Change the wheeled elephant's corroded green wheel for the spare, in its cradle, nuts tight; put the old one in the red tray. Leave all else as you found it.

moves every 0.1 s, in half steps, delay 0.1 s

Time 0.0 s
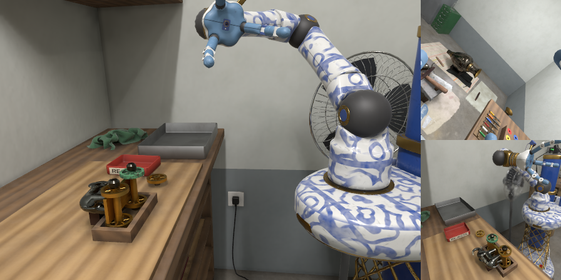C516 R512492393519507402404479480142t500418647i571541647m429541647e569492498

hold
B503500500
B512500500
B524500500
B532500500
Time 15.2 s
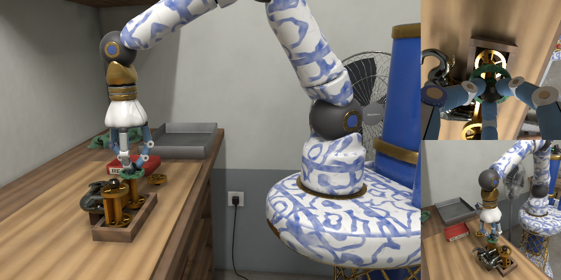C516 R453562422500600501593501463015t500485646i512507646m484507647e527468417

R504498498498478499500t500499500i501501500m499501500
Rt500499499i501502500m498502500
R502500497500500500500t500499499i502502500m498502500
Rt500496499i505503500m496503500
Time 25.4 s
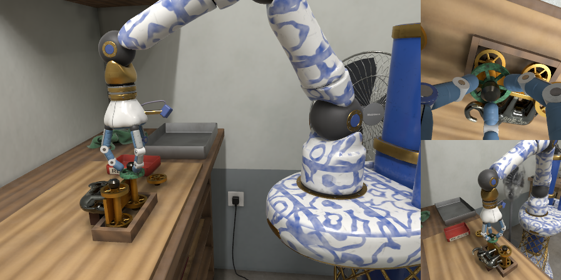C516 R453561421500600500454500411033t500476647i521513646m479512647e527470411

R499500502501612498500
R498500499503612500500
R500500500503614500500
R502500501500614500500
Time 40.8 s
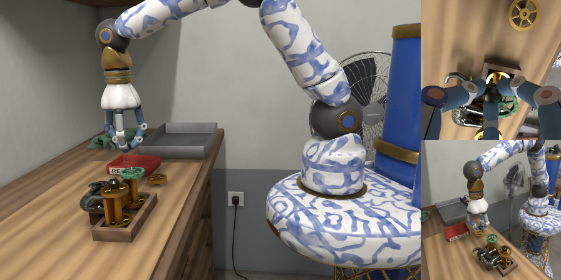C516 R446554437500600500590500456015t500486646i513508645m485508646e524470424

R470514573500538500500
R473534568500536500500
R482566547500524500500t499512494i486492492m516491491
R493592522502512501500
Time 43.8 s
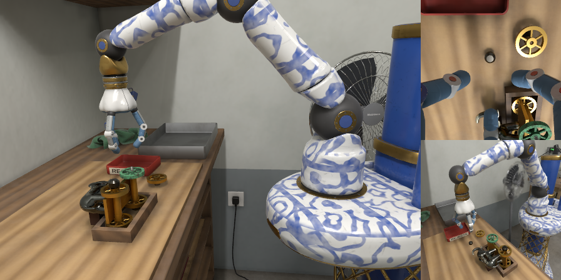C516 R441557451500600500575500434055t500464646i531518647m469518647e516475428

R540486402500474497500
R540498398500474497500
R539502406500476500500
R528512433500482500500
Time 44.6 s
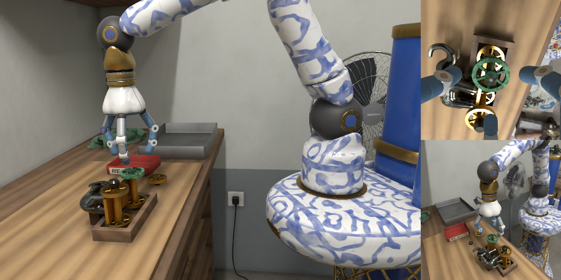C516 R453555421500600500590500456071t500456646i538522647m462522646e529467419

hold
R498512499
R498524499
R500534500
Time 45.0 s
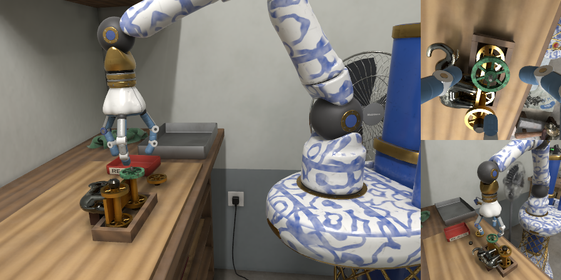C516 R453556421500600500590500456071t500456646i538522647m462522646e529467419

R500538500
R502536501
R499528502
R500516500
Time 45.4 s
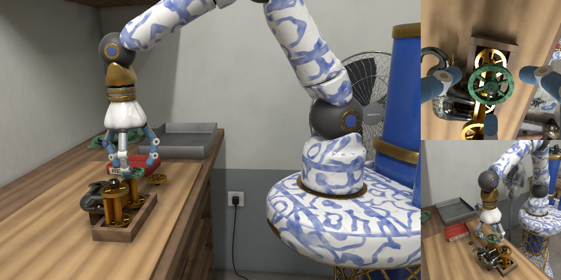C516 R452563421500600500590500456071t500456646i538522647m462522646e526468419

hold
hold
R502498501t500502500i498499500m502499500
Rt500505500i496498500m504498500
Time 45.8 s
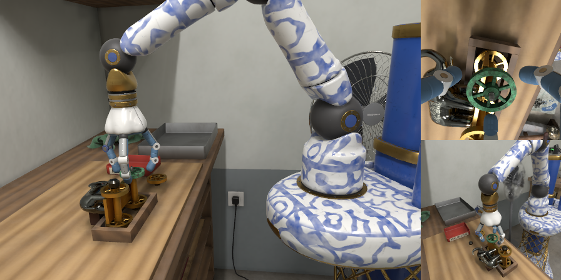C516 R452565421500600500590500456071t500456646i538522647m462522646e526469419

hold
Rt500505500i496498500m504498500
Rt500504500i496498500m504498500
Rt500504500i496498500m504498500
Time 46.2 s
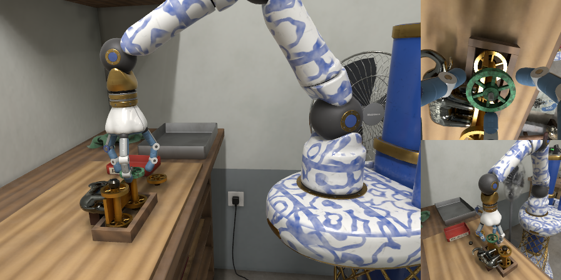C516 R452565421500600500590500456062t500461646i534519647m466519647e526469419

Rt500504500i496498500m504498500
Rt500504500i496497500m504498500
Rt500504500i496497500m504498500
Rt500504500i496497500m504497500
Rt500502500i496498499m503498499
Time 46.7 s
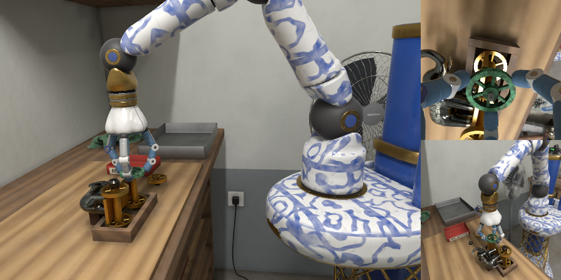C516 R452565421500600500590500456051t500466647i529517647m471517647e526469419

Rt500506498i492496497m508495497
Rt500510497i487493495m513493495
hold
hold
hold
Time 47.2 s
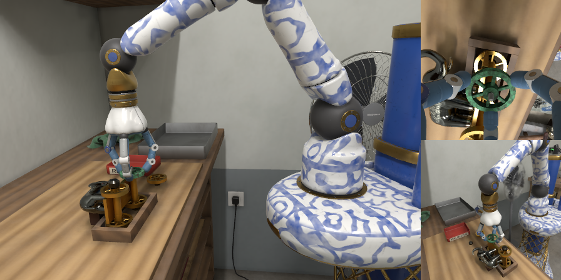C516 R452565421500600500590500456049t500467646i528516646m472516646e526469419

R500484500
R500470500
R499458502
R499450504499500504500
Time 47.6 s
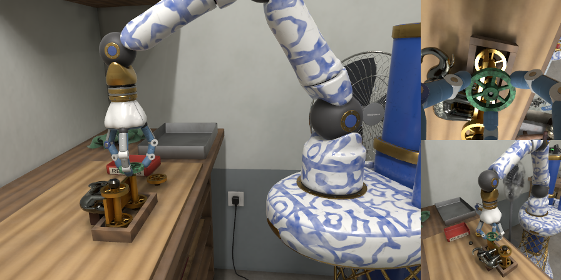C516 R453561421500600500590500456049t500467646i528516646m472516646e527468419

R496448515499502517500
R497452528501506526500
R494466541501516526500
R490482550500526520500
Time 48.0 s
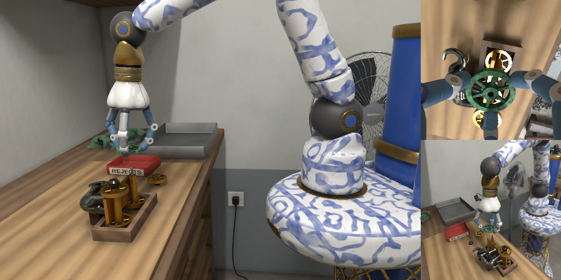C516 R451551425487599500587512453049t500467646i528516646m472516646e535464421

R486492555498534516500
R486498555497536513500
R486500555497536513500
R487500553496536512500e502500501
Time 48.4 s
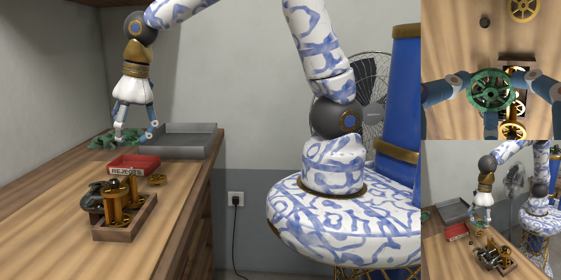C516 R448550437476597503572520433049t500467646i528516646m472516646e539462424

R489498554496536512500e497502500
R488498556494536511500
R486500557493536510500
R484500561491536506500
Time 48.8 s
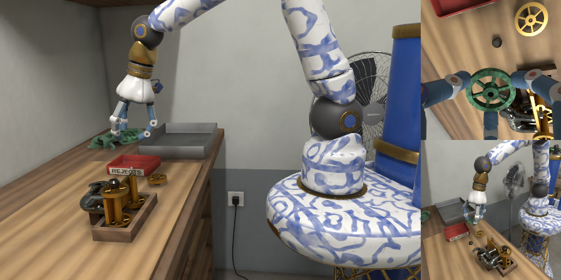C516 R445550449469595506550521416049t500467646i528516646m472516646e538462425

R484500558492536501500
R484500561491536498500
R484500561491536496500
R484498561489536494500
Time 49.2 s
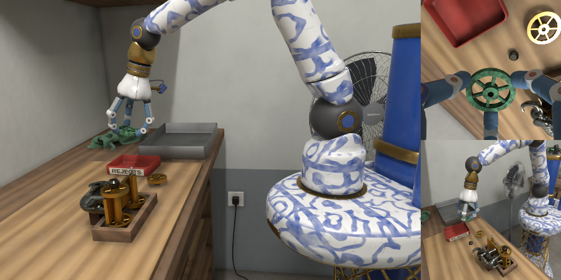C516 R442550461471595507525515404049t500467646i528516646m472516646e533465427

R484498561490536493500
R484500561492534491500
R483500562492534491500
R482506559492536491500
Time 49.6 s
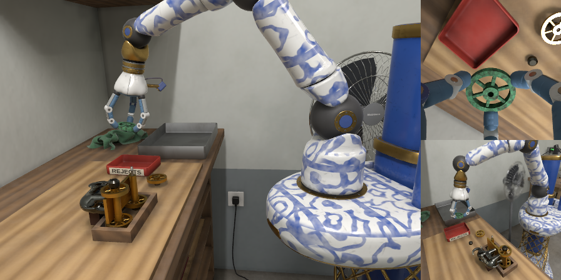C516 R439550474479597507500507400049t500467646i528516646m472516646e523470431

R484530553491532486500
R487558543491524483500e434566530
R491582526492514481500
R498588509493506482500
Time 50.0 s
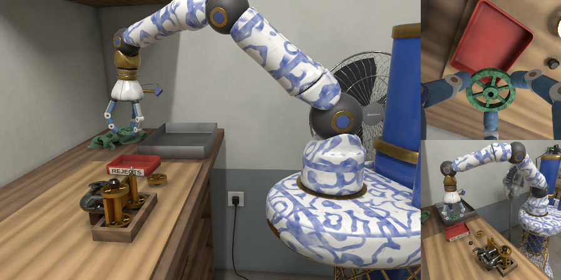C516 R436558485491599504480502402049t500467646i528516646m472516646e510482437

R500574500495502486500
R500552500496500492500
R500526500
R500508500498500499500
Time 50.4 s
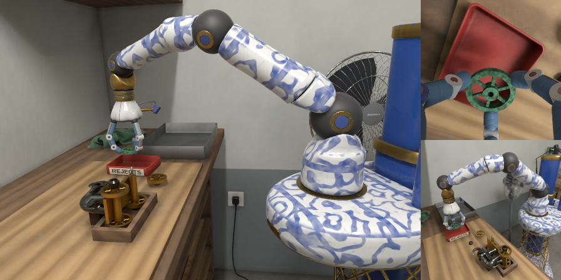C516 R436572485500600500478500402049t500467646i528516646m472516646e502492441

hold
hold
R503516500
R506536499
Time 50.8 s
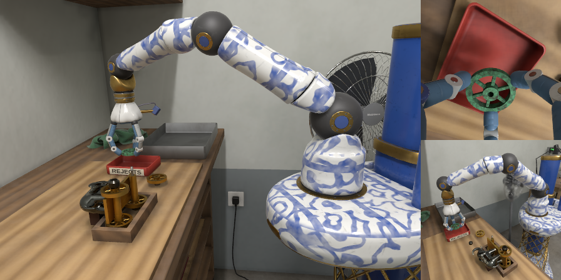C516 R436573485500600500478500402049t500467646i528516646m472516646e502493442

R504548498
R503548500t500507498i492494498m509495498
R503540500t500502499i497498499m503498499
R500528500t500499500i500501500m499500500
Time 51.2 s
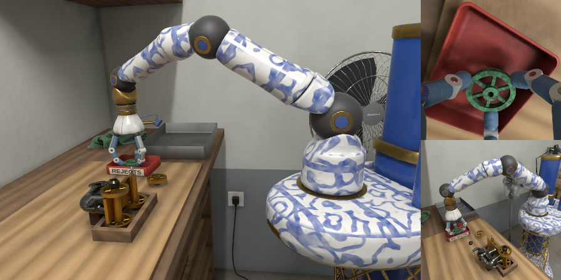C516 R437583485500600500478500402049t500467646i528516646m472517646e500495442

R500512500t500499500i501501500m499501500
Rt500498500i501501500m499501500
R501500498t500498500i502501500m498501500
Rt500496500i503502500m497502500
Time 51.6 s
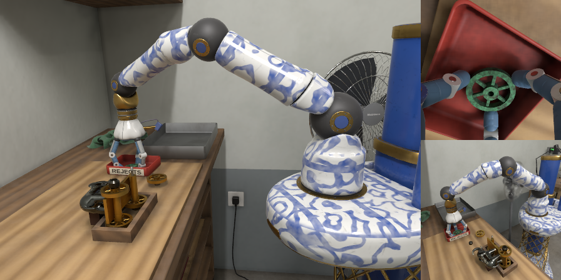C516 R437585485500600500478500402054t500465647i530517647m470518646e500496442

hold
Rt500497500
hold
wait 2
R500480500
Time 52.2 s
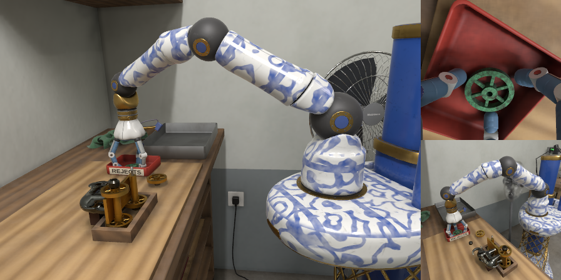C516 R437586485500600500478500402060t500461646i533519647m467519646e500496442

R500456500t500498500i503501500m497501500
R501428498t500495500i505503500m495503500e513476490
R504408495
R507394488500498500500
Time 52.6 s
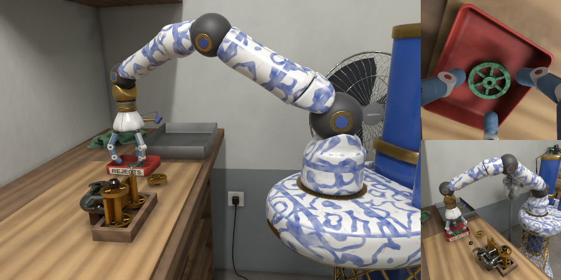C516 R437577485500600500478500402064t500459646i535520647m465520646e501493441

R513394483500494500500
R523414473500484500500
R531442463500472500500
R534468458500464500500
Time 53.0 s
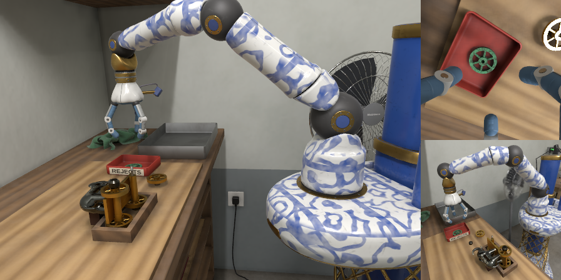C516 R440556481499600501483500401071t500456646i537522647m462522646e508484438

R534490458500462500500
R536498457500460500500
R538498453500462500500
R540498450501462498500
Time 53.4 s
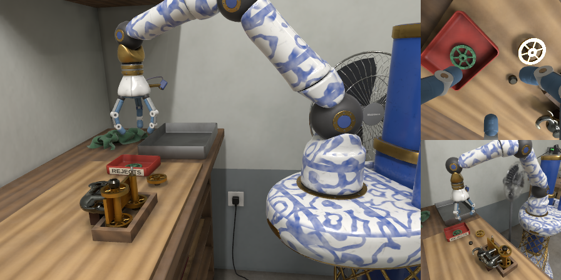C516 R447553472499600501511501401071t500456646i537522647m462522646e517475433

R540502450501462498500
R540512450498462499500
R541528453498464499500
R527558468500474497500e505496486
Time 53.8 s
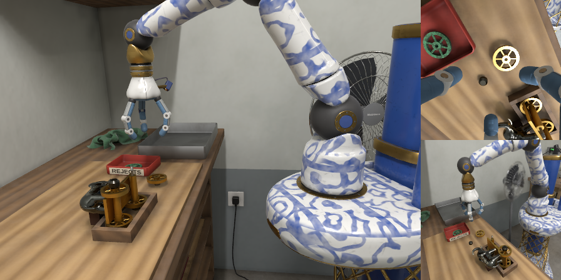C516 R456554461499600501538501408071t500456646i537522647m462522646e527468430

R512582484500488497500e478512489
R504578495
R503556500
R502528501
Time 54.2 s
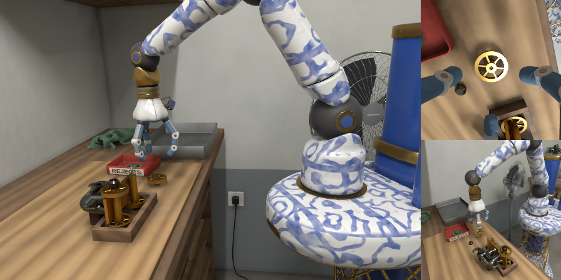C516 R459568457500600500550500413071t500456646i537522647m462522646e525469428

R500508500
hold
hold
hold
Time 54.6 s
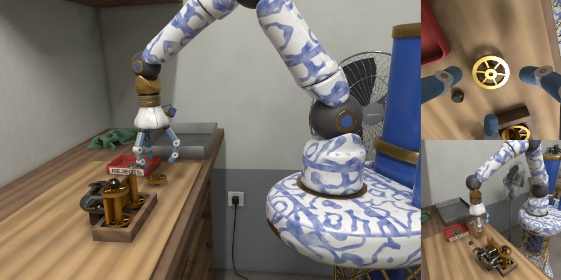C516 R460572457500600500549500413071t500456646i537522647m462522646e524470428

R500514500
R500528500
R500542500
R500548500
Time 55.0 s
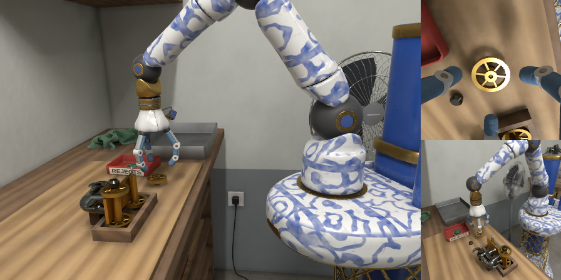C516 R460575457500600500549500413071t500456646i537522647m462522646e523470428

R500544500
R502532501
R502516501
hold
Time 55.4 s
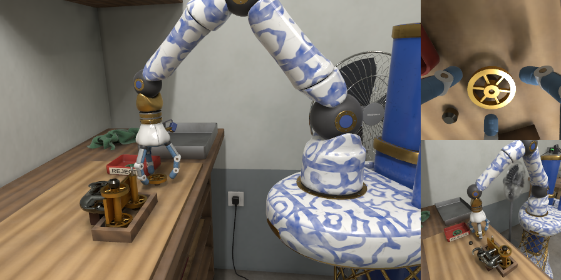C516 R460583457500600500549500413071t500456646i537522647m462522646e518473429

hold
Rt500503500i498498500m502499500
Rt500505500i496497500m504497500
hold
Rt500505500i495498500m504497500
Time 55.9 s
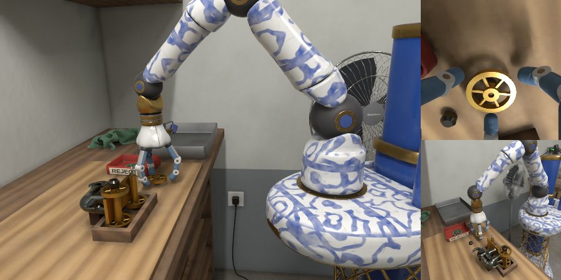C516 R460584457500600500549500413065t500459646i535520647m464521646e518474429

Rt500505500i495498500m504498500
Rt500505500i495497500m504498500
Rt500505500i496497500m504498500
Rt500505500i496497500m504498500
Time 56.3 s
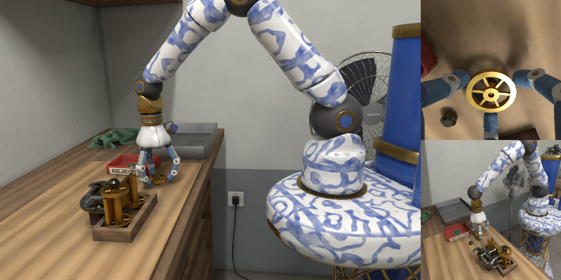C516 R460584457500600500549500413054t500465646i530518647m469518647e518474429

Rt500505500i498499500m501500500
Rt500503499i495497498m505497499
Rt500507497i489494496m510494496
Rt500510496i485491494m515491494
Rm515492495
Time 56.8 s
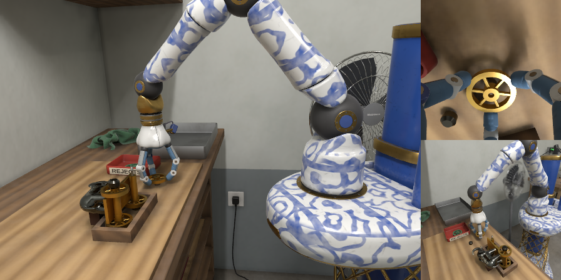C516 R460584457500600500549500413050t500468646i528517646m470517646e518474429

Rm514492496
hold
hold
R500486500
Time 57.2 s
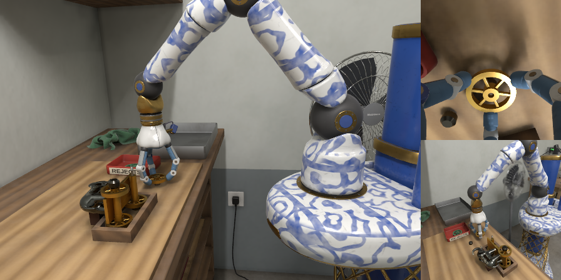C516 R460584457500600500549500413049t500468646i528516646m471517646e518474429

R498470499
R498448499
R500430500
R500412497
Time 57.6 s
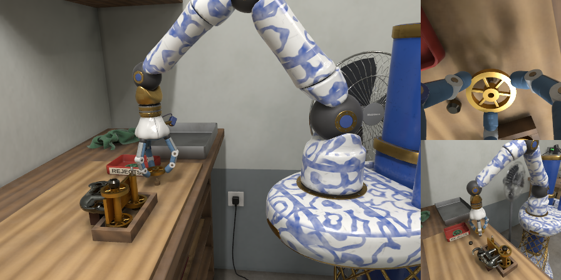C516 R459576457500600500549500413049t500468646i528516646m471517646e521472429

R499402492500498500500
R495402476500494500500
R492412461500488500500
R489444449500478500500e519492482
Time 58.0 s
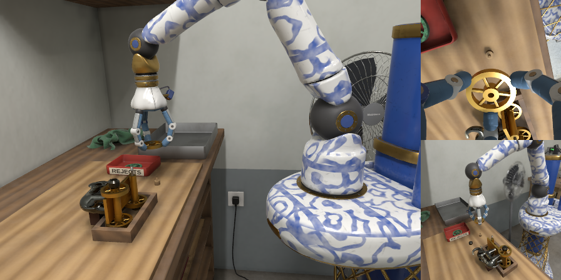C516 R459556453499600501552501414049t500468646i528516646m471517646e530466428

R488476440500468500500
R487496435500464500500
R487500435499464502500
R487500432500464500500
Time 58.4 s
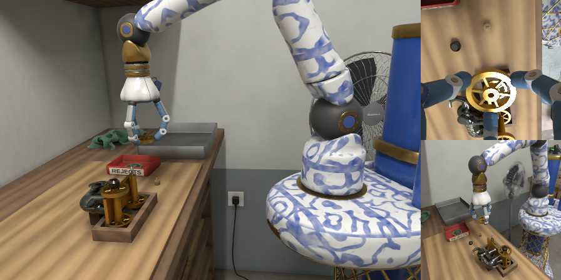C516 R456551441499600501570501428049t500468646i528516646m471517646e532465424

R485500431498464499500
R486500429498464499500
R487502435498468499500
R491510456500478500500
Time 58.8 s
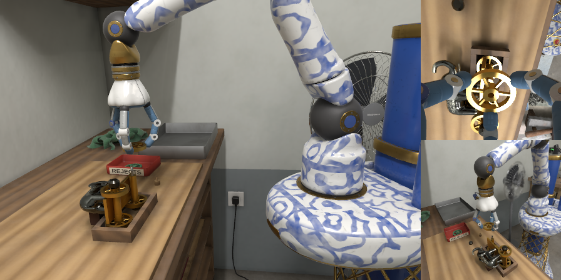C516 R453552426500600501586501449049t500468646i528516646m471517646e531466421

R495520476500488500500
R499516492
hold
hold
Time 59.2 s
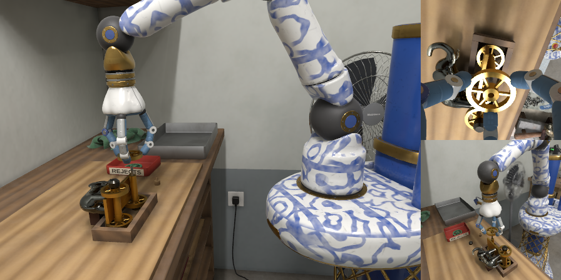C516 R452555421500600501590500456049t500468646i528516646m471517646e529467419

hold
R500512503
R501524506
R499526504
R500522503
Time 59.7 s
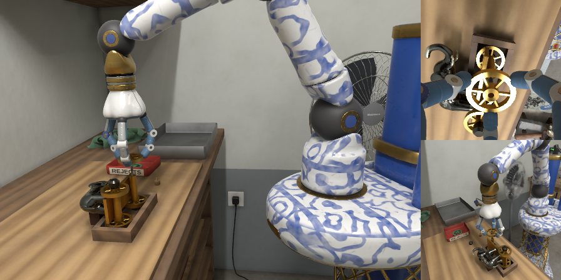C516 R452557422500600501590500456049t500468646i528516646m471517646e528467419

R502520501
R501520498i487492496m514493495
R500524500
R500524500
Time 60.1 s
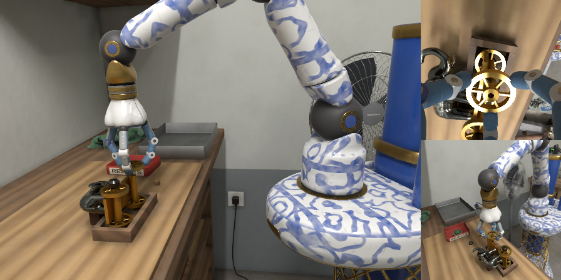C516 R452562422500600501590500456049t500468646i528516646m470517646e527468419

R502514501
hold
hold
R499500502t500508498i490494497m511495497
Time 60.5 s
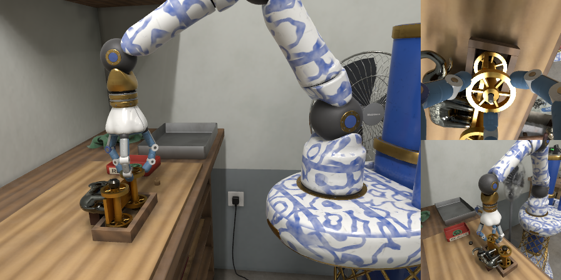C516 R452565422500600501590500456049t500468646i528516646m470517646e526469419

Rt500503499i497498499m504498499
Rt500499500i501500500m499500500
R502500501t500498500i501500500m499500500
Rt500498500i502501500m499501500
Rt500498500i502501500m499501500
Rt500495500i506503500m496503500
Rt500495500m495503500
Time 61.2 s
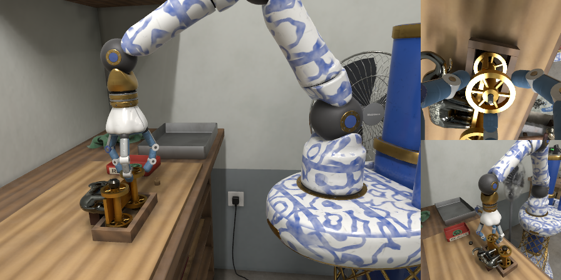C516 R453565422500600501590500456055t500465646i530517647m468518647e526469419

Rm497502500
Rt500498500
R500496500m501500500
R500484500
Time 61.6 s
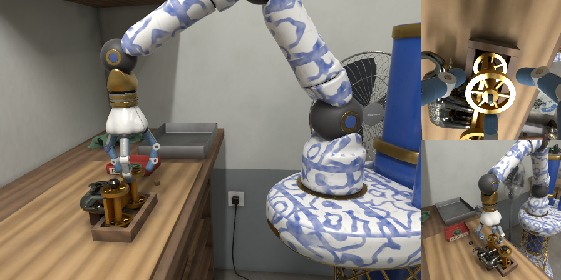C516 R453565422500600501590500456064t500460646i535520647m464521646e526469419

R499466502t500502500i497499500m502499500
R493450515500504500500t500508500i492496500m507496500
R486444535500510500500t500511500i489494500m510494500
R474464561500516500500t500501500i498499500m502499500e484508511
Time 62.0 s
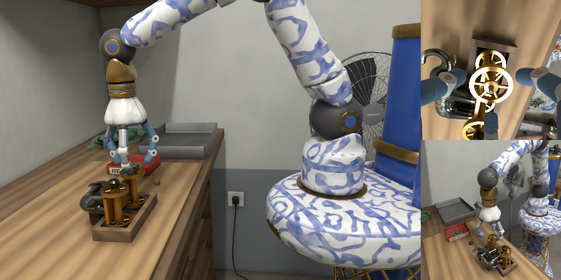C516 R452559423500600501589501455060t500462646i533519647m466520647e528468420

R464488583498522499500t500504499i493496498m507496498e465520516
R461500594498524499500t500503500i497498500m503498500
R462506597500524500500t500503500i496498499m504498499
R467528583502522501500t500505499i493496498m507496498
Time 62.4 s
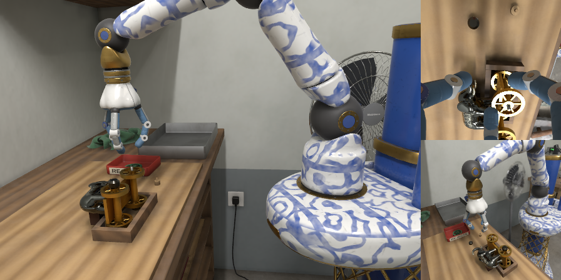C516 R445554439500600500582500442044t500469646i525515646m474515646e522471424

R472552567502518501500t500502501i500500501m501499501
R484572541502510501500t500503499i497498499m503498499
R495582516t500499501i503502502m498501502
R502568501i502501501
